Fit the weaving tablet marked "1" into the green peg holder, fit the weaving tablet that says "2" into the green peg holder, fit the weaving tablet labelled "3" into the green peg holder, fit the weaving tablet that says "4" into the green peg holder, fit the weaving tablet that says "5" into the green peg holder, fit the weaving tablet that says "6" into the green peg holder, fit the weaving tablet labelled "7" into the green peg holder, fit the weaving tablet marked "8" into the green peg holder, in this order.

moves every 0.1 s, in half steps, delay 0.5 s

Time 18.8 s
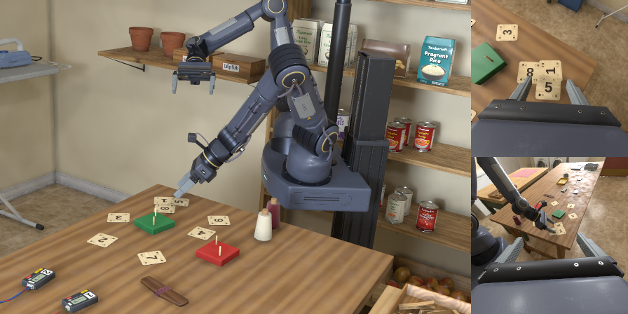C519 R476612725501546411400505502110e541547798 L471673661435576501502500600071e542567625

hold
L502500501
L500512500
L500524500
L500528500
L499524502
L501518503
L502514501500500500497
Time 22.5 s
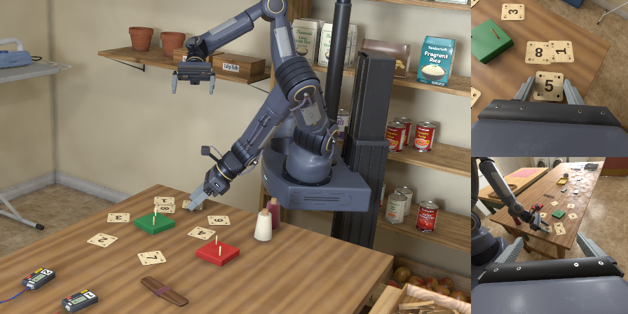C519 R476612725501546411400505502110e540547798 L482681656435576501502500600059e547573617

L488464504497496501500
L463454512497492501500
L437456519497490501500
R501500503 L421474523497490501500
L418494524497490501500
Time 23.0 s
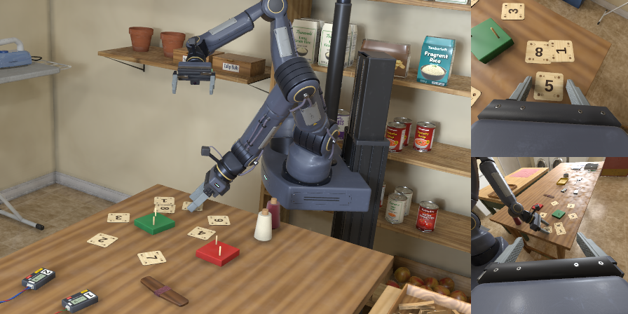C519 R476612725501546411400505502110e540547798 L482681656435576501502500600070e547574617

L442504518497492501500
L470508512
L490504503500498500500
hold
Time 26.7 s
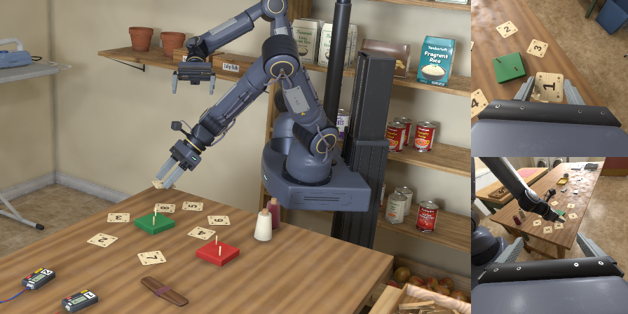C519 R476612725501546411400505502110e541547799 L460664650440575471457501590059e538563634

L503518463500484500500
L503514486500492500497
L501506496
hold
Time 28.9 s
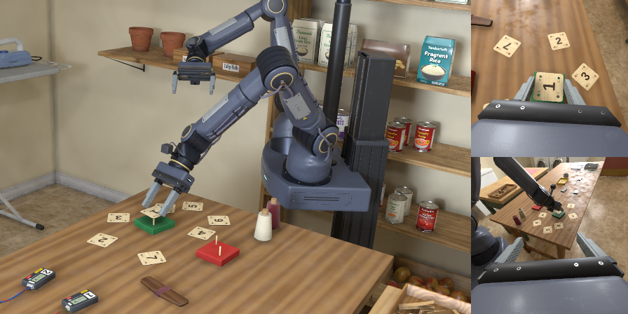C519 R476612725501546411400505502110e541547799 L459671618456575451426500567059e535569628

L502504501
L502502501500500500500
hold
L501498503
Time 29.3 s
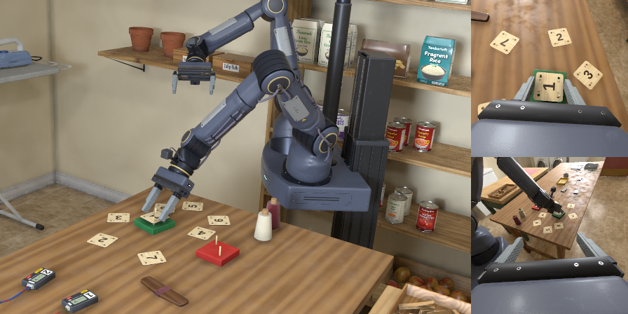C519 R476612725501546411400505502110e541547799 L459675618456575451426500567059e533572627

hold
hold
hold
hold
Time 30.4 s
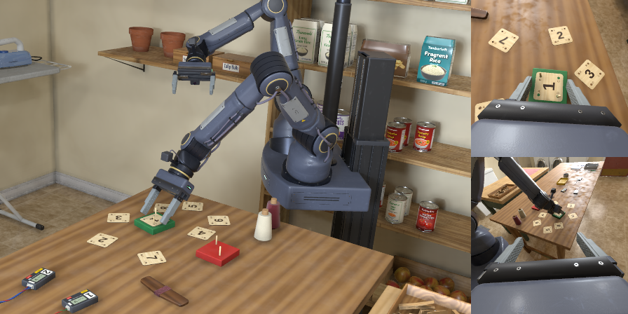C519 R476612725501546411400505502110e541547799 L459675618456575451425500566070e532572627

L434512443497482503500
L436520444497482503500
L442524450497484503500
L458524465497488501500
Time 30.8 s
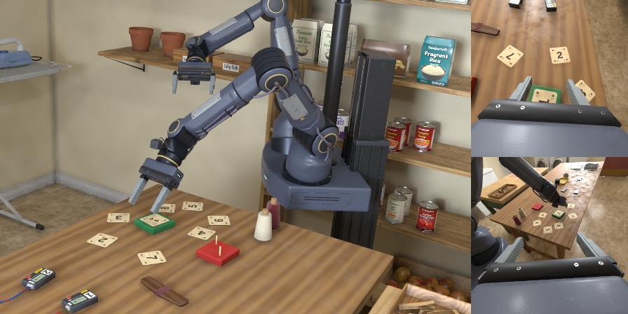C519 R476612725501546411400505502110e540547799 L450666611461574445418500557070e531572629

L479516481497492501500
L494506493
hold
hold
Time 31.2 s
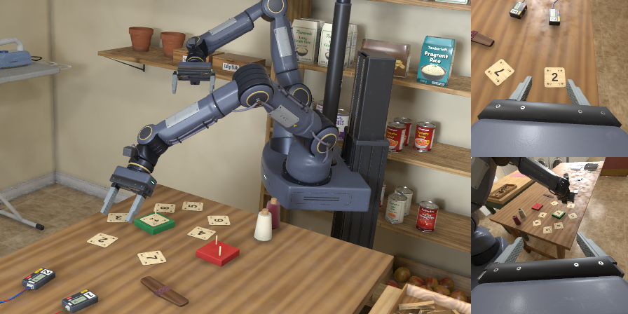C519 R476612725501546411400505502110e541547799 L435669598469572439411500545070e519583628

L500510500
L499524502
L499528502
L501524503
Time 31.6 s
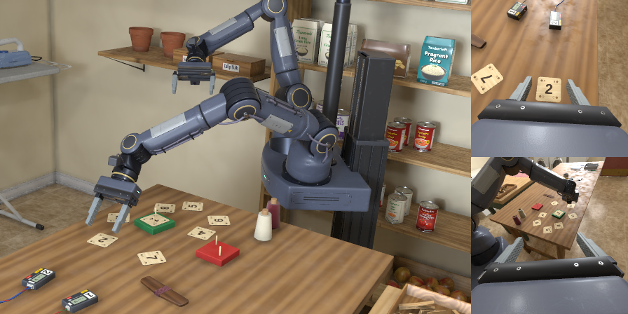C519 R476612725501546411400505502110e541547799 L429673593473571436408500539070e513591629

L502518501
L502514501500500500497
L502508501500500500497
L502502501500500500497
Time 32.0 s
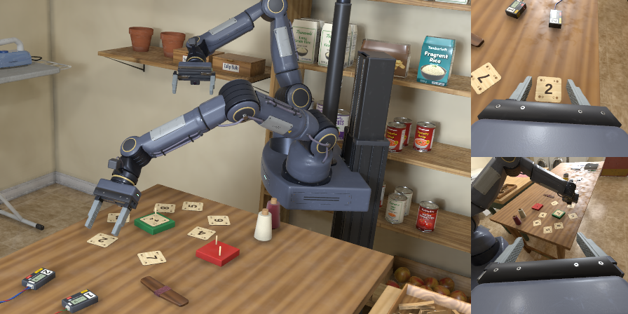C519 R476612725501546411400505502110e541547799 L429676593472571436408500540070e512593629

L502502501500500500497
L503504499500500500497
hold
L503504499502500501497
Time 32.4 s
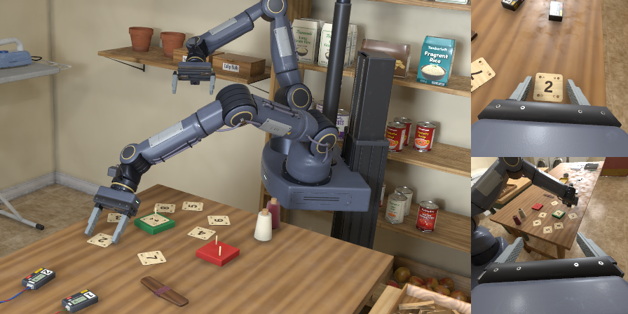C519 R476612725501546411400505502110e541547799 L429681593472571436408500540070e511596629

hold
L502504501500500500497
hold
L502504501502500501497
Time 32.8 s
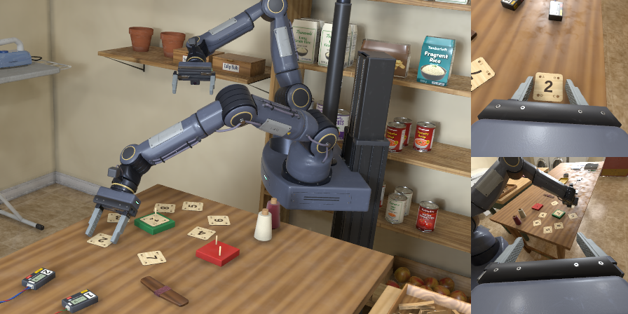C519 R476612725501546411400505502110e541547799 L429681593472571435408500540066e511596629

hold
L502500501502500501497
L503486503500504500497
L510468508500508500497
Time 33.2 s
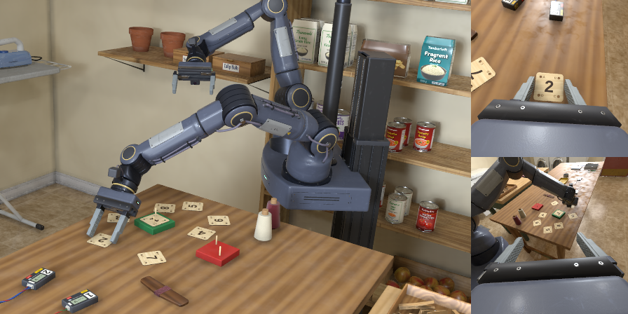C519 R476612725501546411400505502110e540547799 L429681593472571435408500539060e511596629

L528450523502512501497
L545444539502516501497e551436489
L557454547500518500497
L565468555500518500497
L568480558500518500497
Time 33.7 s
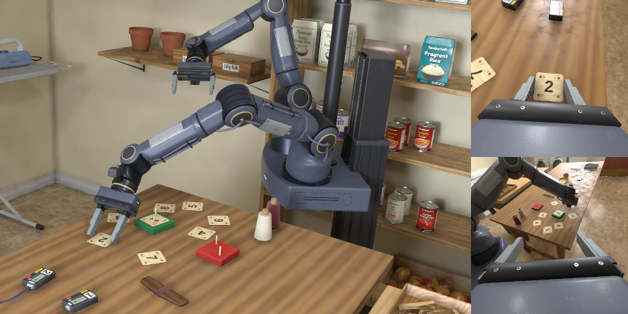C519 R476612725501546411400505502110e541547799 L429680593472571436409500540059e511595629

L570488559500518500497
L569494560500518500497
L564498556500518500497
L553502546501514498497
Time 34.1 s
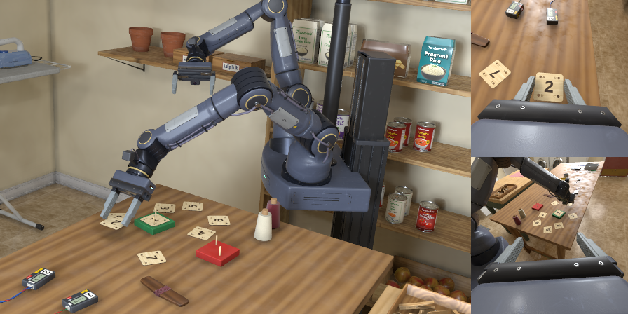C519 R476612725501546411400505502110e541547799 L438670600464571440414500551059e522582627

L534504530501508498497
L516506515500504500497
L507506505500502500497
L504504501500500500497
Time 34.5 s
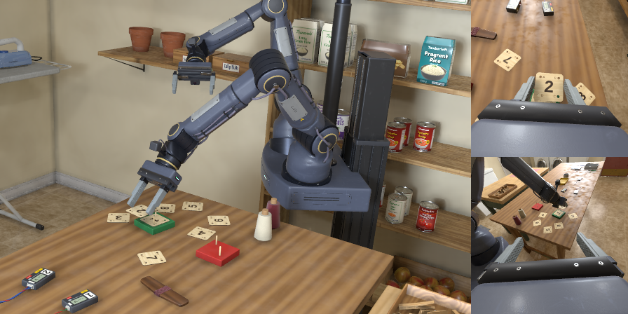C519 R476612725501546411400505502110e541547799 L452667613456571445422500562059e532571629

L502500501500500500497
hold
L502498501500500500497
L500498500500500500497
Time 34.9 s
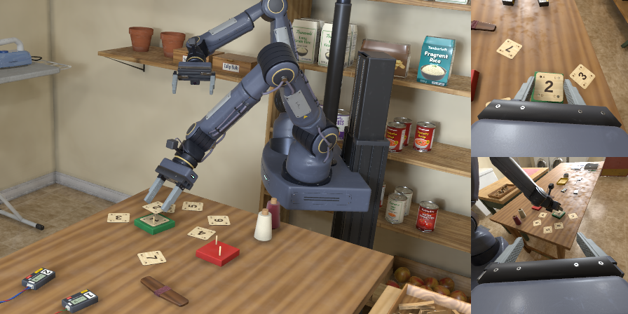C519 R476612725501546411400505502110e541547799 L460668620452571448427500568059e536567629

L496498494500500500497
L493500491500498500497
L495502492500498500497
L497502497500500500497
L500506500
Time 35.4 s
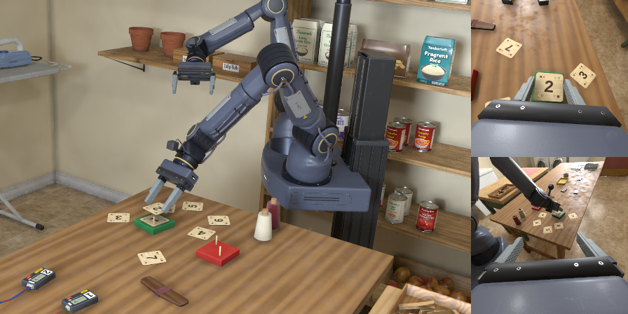C519 R476612725501546411400505502110e541547799 L460668620452571449427500568059e536568629

L502508501
L502510501
L502510501
L502512501
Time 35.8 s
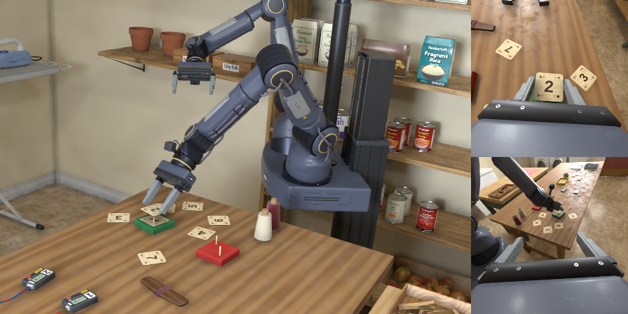C519 R476612725501546411400505502110e541547799 L459669618453571448426500567059e535568629

L502514501
L502516501
L502516501500500500511
L502508501
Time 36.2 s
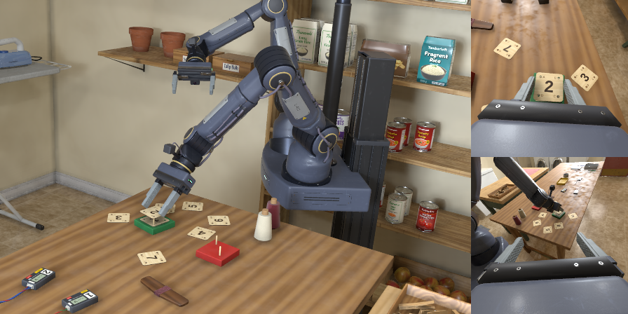C519 R476612725501546411400505502110e541547799 L458671618453572449426500568059e534570628

L502502501
hold
hold
hold
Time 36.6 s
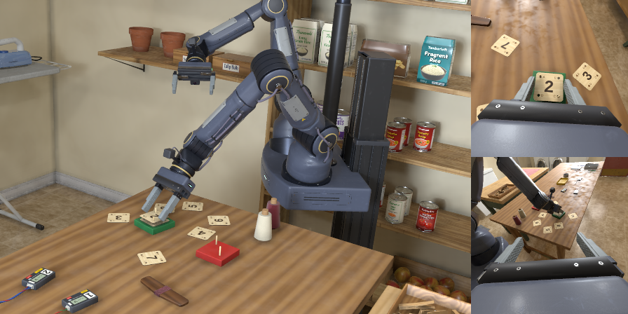C519 R476612725501546411400505502110e541547799 L458674618453571449426500568059e532572627

hold
hold
L501486503500506500500
L499472504500514500500
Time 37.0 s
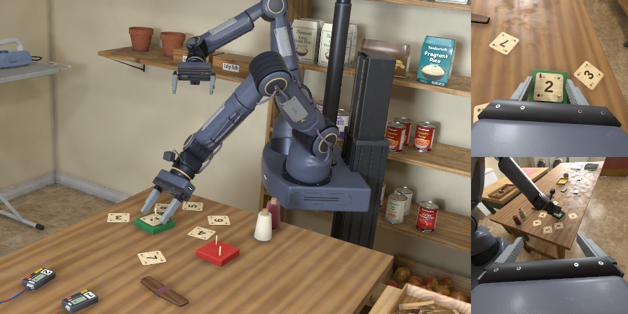C519 R476612725501546411400505502110e541547799 L459676618453571448426500568070e531573627

L489456507500522500500
L479448509500528500500
L467450513500532500500
L457464518500532500500
L447478522500532500500
L444494524500532500500
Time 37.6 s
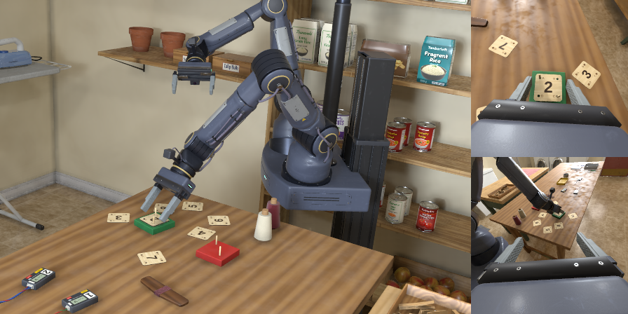C519 R476612725501546411400505502110e541547799 L458673618450572451430500571070e534571627

L446510524500532500500
L449524521501532498500e470532484
L457536518503532499500e468538482
L465542514502530501500
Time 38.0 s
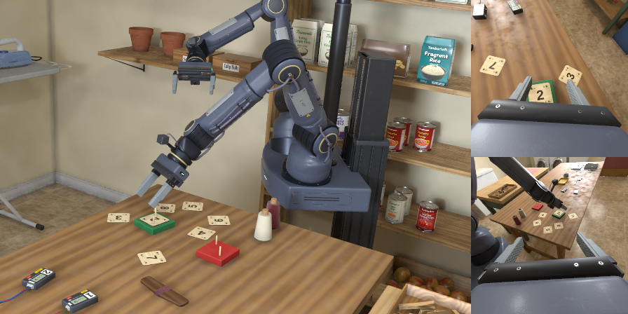C519 R476612725501546411400505502110e541547799 L451663621441572463448500585070e539565630

L481532512499522502500
L492518505500512500500
L499506502500506500500
L501500503
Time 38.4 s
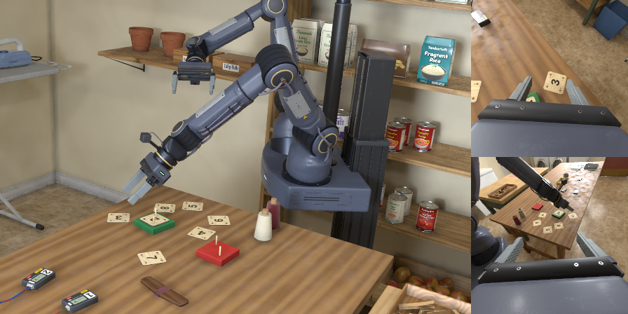C519 R476612725501546411400505502110e541547799 L439665626435573479470501595070e534569628

hold
hold
L502510501
L501524503
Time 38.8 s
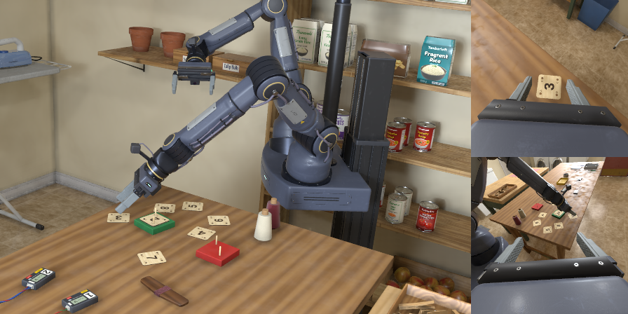C519 R476612725501546411400505502110e541547799 L433673628432573491486500599070e529576626

L499528502
L501526503
L502518501
L502512501500500500497
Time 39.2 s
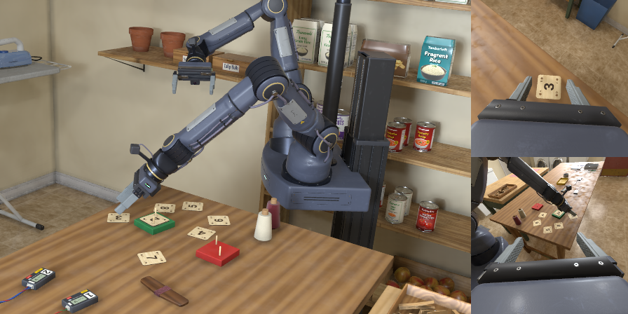C519 R476612725501546411400505502110e541547799 L433673628432573491487500599070e529576625

L501508503500500500497
L502506501
hold
L503502499500498500497
